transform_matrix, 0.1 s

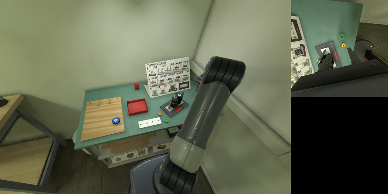R 447 -401 1008, 0 0 -100, -94 -33 0, 53. Base. Head -16 46. Camera 18 130 1543, 67 -19 -72, -28 -96 0
matrix: 0.331 -0.943 -0.002 0.447 -0.943 -0.331 0.001 -0.401 -0.002 0.002 -1.000 1.008; gripper: 0.053
base: 0.000 0.000 0.000
head: -0.279 0.802

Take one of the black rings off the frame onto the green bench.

matrix: 0.331 -0.943 -0.004 0.477 -0.943 -0.331 0.005 -0.356 -0.006 0.003 -1.000 1.017; gripper: 0.074
head: -0.282 0.801
